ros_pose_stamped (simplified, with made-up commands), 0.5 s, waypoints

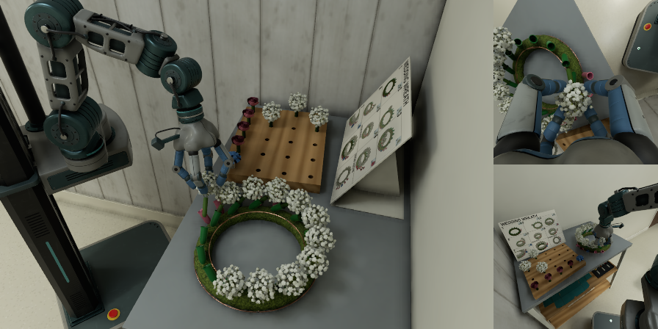R 252 -442 136, -2 -33 -95, 59 76 -27, 46, tips 0 -34 156, 32 0 157, 0 31 156, -33 0 156. Base. Camera -19 -1117 796, 38 66 -65, 86 -51 -2
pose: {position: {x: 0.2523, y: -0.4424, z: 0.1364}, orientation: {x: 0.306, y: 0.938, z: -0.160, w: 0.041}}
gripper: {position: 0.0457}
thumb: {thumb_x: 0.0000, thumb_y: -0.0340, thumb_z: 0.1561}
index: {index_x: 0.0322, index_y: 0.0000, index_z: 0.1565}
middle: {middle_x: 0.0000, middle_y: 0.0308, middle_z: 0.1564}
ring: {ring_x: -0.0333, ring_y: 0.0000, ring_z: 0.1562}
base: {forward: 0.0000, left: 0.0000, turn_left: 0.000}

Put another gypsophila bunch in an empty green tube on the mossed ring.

pose: {position: {x: 0.2554, y: -0.4508, z: 0.1301}, orientation: {x: 0.307, y: 0.938, z: -0.162, w: 0.019}}
gripper: {position: 0.0308}
thumb: {thumb_x: 0.0000, thumb_y: -0.0209, thumb_z: 0.1512}
index: {index_x: 0.0112, index_y: -0.0010, index_z: 0.1475}
middle: {middle_x: 0.0000, middle_y: 0.0108, middle_z: 0.1484}
ring: {ring_x: -0.0133, ring_y: -0.0010, ring_z: 0.1482}
